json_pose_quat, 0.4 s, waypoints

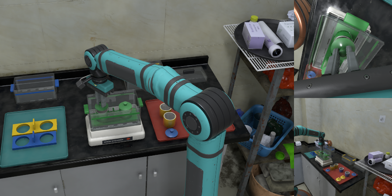R 433 441 904, -1 0 -100, 51 86 0, 16. Base. Camera -653 77 1893, 75 12 -65, 18 -98 2
{"arm": {"position": [0.433, 0.441, 0.904], "rotation": [0.003, -0.262, -0.965, 0.001], "gripper": 0.016}, "base": [0.000, 0.000, 0.000]}

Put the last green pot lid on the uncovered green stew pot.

{"arm": {"position": [0.434, 0.441, 0.886], "rotation": [0.002, -0.262, -0.965, 0.000], "gripper": 0.000}}
